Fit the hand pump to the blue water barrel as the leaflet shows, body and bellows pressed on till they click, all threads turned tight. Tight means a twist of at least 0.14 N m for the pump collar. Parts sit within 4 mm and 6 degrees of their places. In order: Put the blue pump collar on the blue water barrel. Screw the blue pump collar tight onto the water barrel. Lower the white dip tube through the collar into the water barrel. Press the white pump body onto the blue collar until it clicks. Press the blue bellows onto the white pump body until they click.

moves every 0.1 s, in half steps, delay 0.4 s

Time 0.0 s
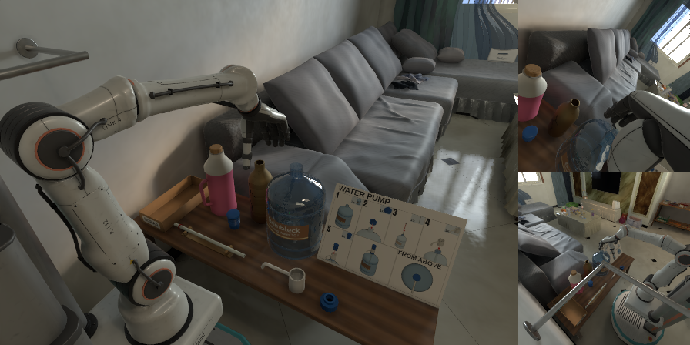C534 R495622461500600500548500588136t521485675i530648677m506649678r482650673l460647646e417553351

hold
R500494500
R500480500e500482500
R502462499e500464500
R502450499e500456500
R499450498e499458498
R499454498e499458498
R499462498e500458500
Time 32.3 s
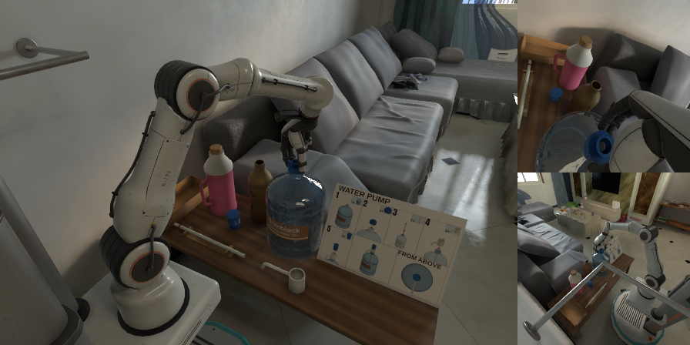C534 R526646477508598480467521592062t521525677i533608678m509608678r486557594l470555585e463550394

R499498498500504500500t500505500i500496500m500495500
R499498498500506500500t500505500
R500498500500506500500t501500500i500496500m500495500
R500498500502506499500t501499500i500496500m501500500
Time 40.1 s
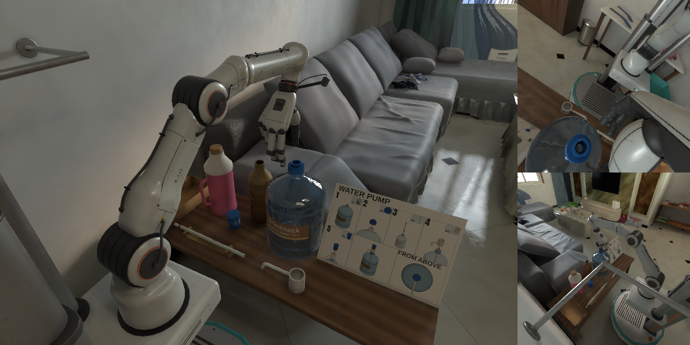C534 R519631477513598516445520419084t521508678i531628680m508597669r486557594l470555585e464562413

Rm500501494
Rm500501495
Rt500503501i500499500
R490500500t500513502i500494502
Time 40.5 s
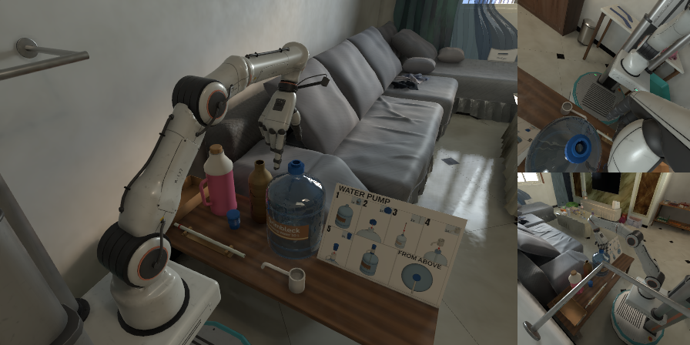C534 R519631477513598516445520419099t521485675i523649676m508561612r486557594l470555585e464562413

R474504501t500518502i500489501
R443514503500488500500i500491500
R413528505500470503500t500511500i500491499
R394536506498452504500t500510499i500491499
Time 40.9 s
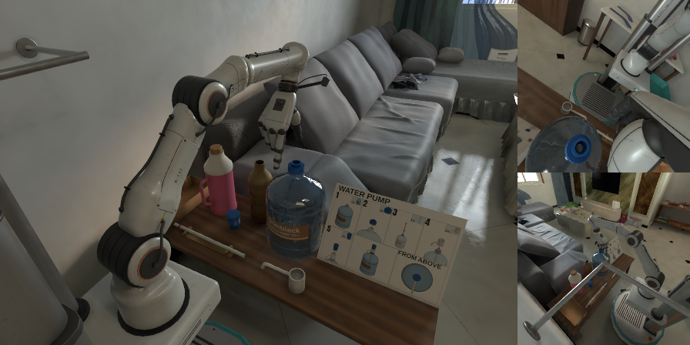C534 R519631477513598516445520419098t521484675i521646677m509562606r486557594l470555585e464562413

R391540505499442506500t500511500i500489500
R399538505497438507500t500511500i500488500
R407538504495436506500t500511500i500487500
R413536505495436506500t500510500i500488500
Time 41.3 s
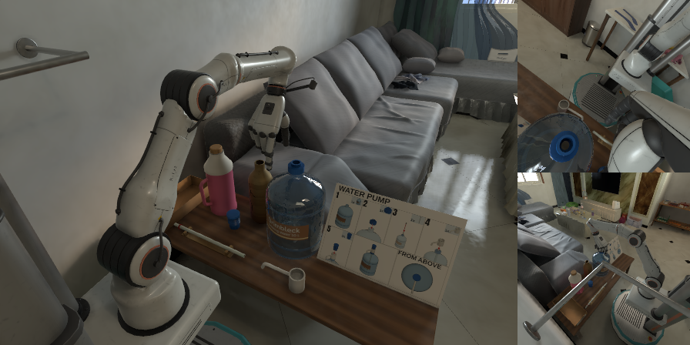C534 R507635478510598517454520414073t521503677i521633678m509562605r486557594l470555585e457557411

R419534506495438506500t500509500i500488500
R421532506495438506500t500509500i500488500
R422534508493436505500t500509500i500489500
R422534508495436503500t500508500i500495500
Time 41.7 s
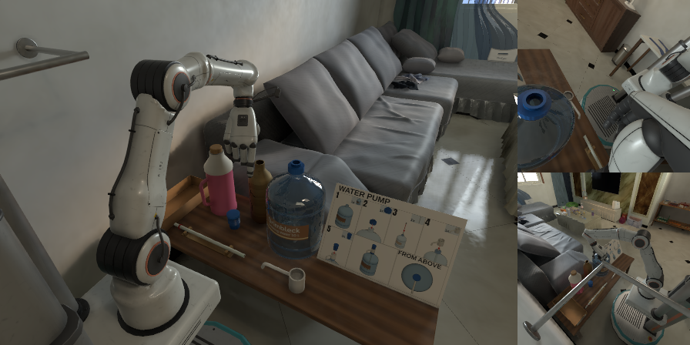C534 R485644479499599517497517402052t521516677i521618678m509562605r486557594l470555585e445551408

R425532508495438503500t500503500i500496500
R428532509494438502500t500499500i499499500
R428532511496438501500t500504499i500493499m500500499r500500499l500500499
R425534511496438501500t500502500i499499500m500500501r499500500l501500500
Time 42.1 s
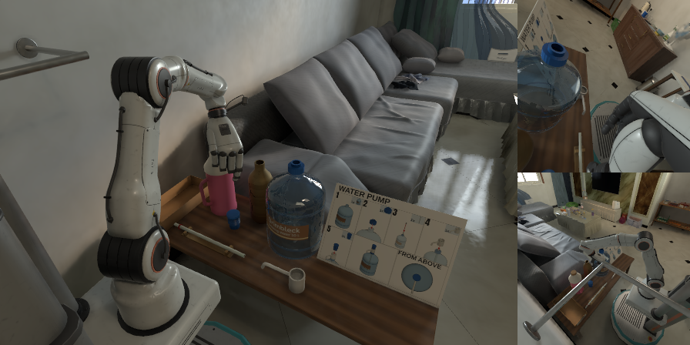C534 R467652481489599509543513411034t521527677i522603678m509562605r486557594l470555585e436549407

R426534510494438499500t501507499i501493499m500500499r500500499l500500499
R428536511494438499500t500500501i500502500m500500501r500500501l500500501
R427536514496438498500t500499500
R428538516496438498500
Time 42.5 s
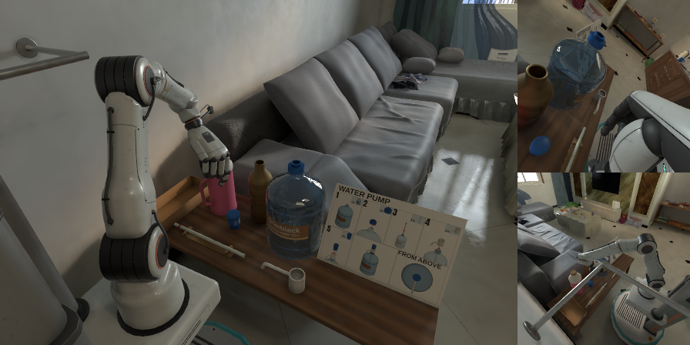C534 R450660483486599498580510440029t521531677i521600678m509562605r486557594l470555585e428548406

R425544515496438498500
R427548517498436497500
R429552520498438497500
R429560525499436498500
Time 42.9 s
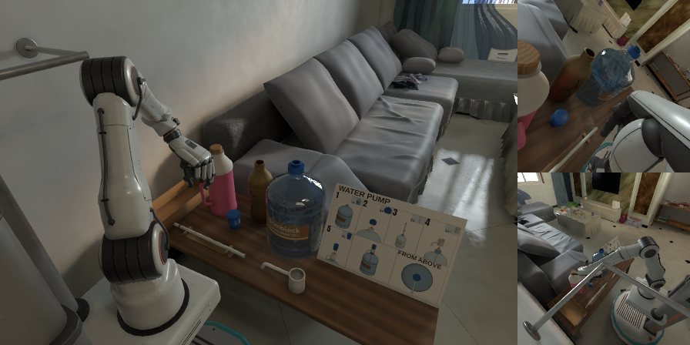C534 R434668485491599487598507484025t521534677i522599678m509561605r486557594l470555585e420548406

R433570527500438497500
R438580531502438496500
R444592534502438496500
R455598534503448498500
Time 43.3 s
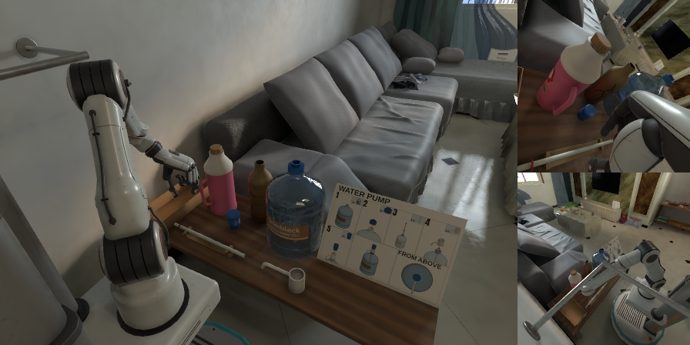C534 R418679489502598481595504531027t521533676i522600678m509561605r486557594l470555585e412551408

R466602531502460499500
R480586524503478500500
R492562513504492502500
R499530506
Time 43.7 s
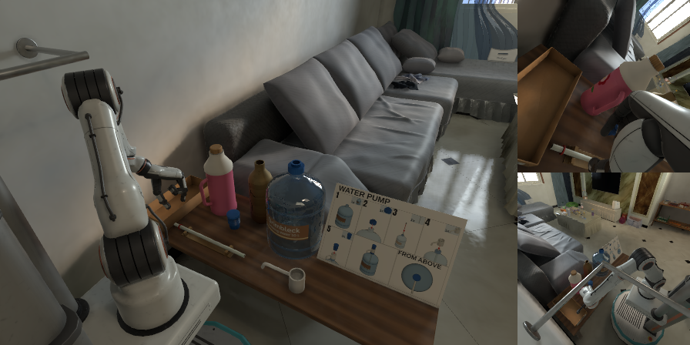C534 R405696496515597483570501572027t521533676i522600678m509561605r486557594l470555585e404557415

R504510502
hold
hold
hold
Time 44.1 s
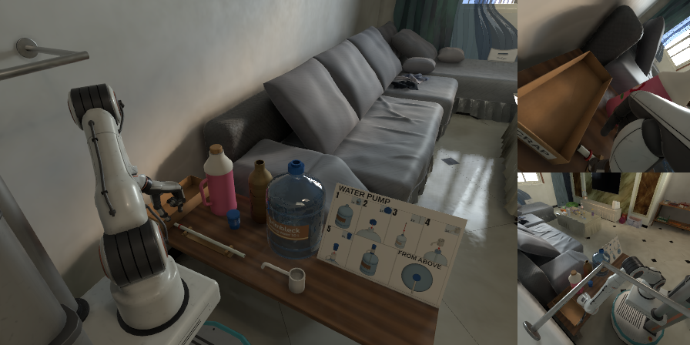C534 R400715501520597486554501584027t521533676i522600678m509561605r486557594l470555585e399568424

hold
hold
hold
R503496500
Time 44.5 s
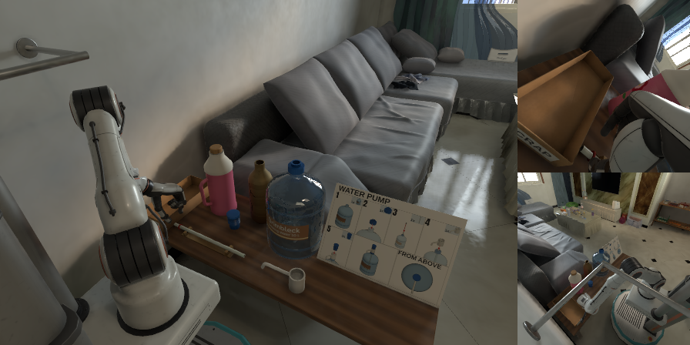C534 R400717502519597488554500584027t521533676i522600678m509561605r486557594l470555585e399568425

hold
R502498499
hold
R500500497t500503500i499498500
R498506497t500505500i499496500
R497514495
R497528495t500504500i500496500
R497540495t500503500i500495500
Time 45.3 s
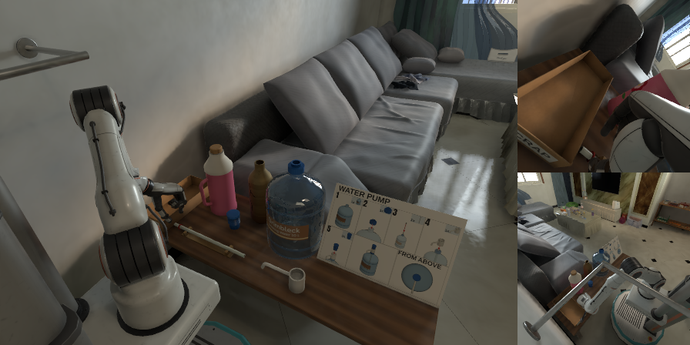C534 R400716502519597488555500584027t521533676i522600678m509561605r486557594l470555585e399568425

R499544496t500503500
R500538497t500503500i500495500
R500526500t500503500i500495500
R499514498t500503500i500495500
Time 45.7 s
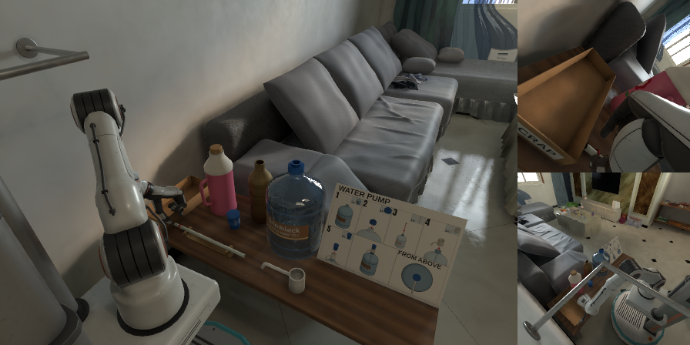C534 R400721501519597488555500584019t521538676i521596678m509561605r486557594l470555585e398571426

Rt500504500i501495500
Ri501495500
R502498499t499504500i500495500
Rt500504500i500495500
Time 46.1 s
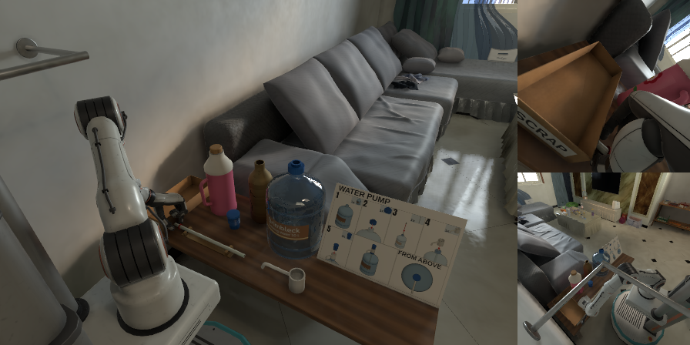C534 R400729501519597487555500584013t522542676i522591678m509561605r486557594l470555585e396577430

Rt500504500i500495500
Rt500504500i500495500
Rt500504500i501495500
Rt500501500i500498500
